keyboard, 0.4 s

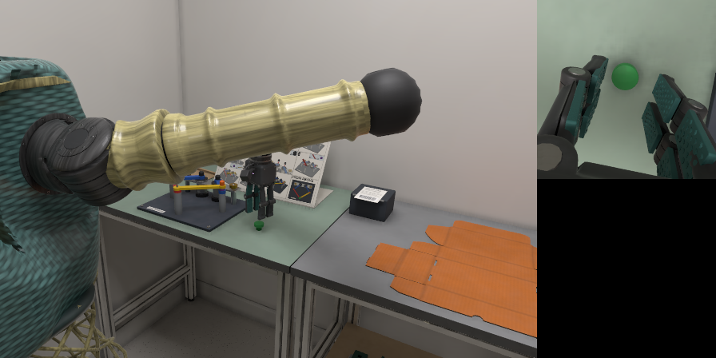R -14 496 1103, 0 100 1, -64 -1 77, 46. Base. Camera 563, 1 34 94, 100 -3 0

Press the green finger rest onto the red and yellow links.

> d1 f7 B 0 0 -0.1
